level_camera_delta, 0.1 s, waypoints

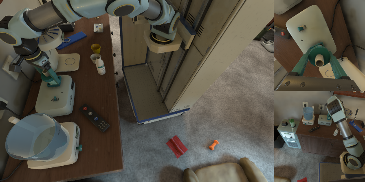R -381 514 386, 0 100 0, -92 0 38, 59. Camera 627, 4 84 54, 100 -5 0

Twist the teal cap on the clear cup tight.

R500500500500500501490
